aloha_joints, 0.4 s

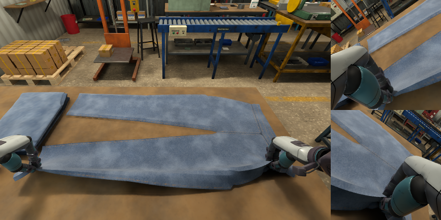R joints 7 53 14 135 39 -73 29, 517 -396 46, 3 -1 -100, 100 0 3, 0, tips 23 52 153, 26 71 154, 5 61 154. L joints 79 103 -76 138 40 -41 62, 486 440 96, 5 0 -100, -100 0 -5, 0, tips 21 -46 154, 30 -60 154, 11 -60 154. Torso joints 432. Base. Head 0 43. Camera 221 0 591, 73 0 -68, 0 -100 0
[1.371, 1.804, -1.327, 2.408, 0.690, -0.711, 1.077, 0.00, 0.021, -0.046, 0.154, 0.030, -0.060, 0.154, 0.011, -0.060, 0.154, 0.124, 0.927, 0.240, 2.363, 0.678, -1.272, 0.513, 0.00, 0.023, 0.052, 0.153, 0.026, 0.071, 0.154, 0.005, 0.061, 0.154, 0.432, 0.000, 0.000, 0.000, -0.001, 0.750]

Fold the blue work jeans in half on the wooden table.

[1.386, 1.760, -1.164, 2.364, 0.966, -0.838, 0.900, 0.00, 0.026, -0.086, 0.136, 0.028, -0.036, 0.142, 0.007, -0.048, 0.147, 0.254, 1.009, 0.226, 2.356, 0.799, -1.377, 0.551, 0.00, 0.026, 0.086, 0.136, 0.029, 0.046, 0.144, 0.007, 0.051, 0.148, 0.432, 0.000, 0.000, 0.000, -0.001, 0.750]
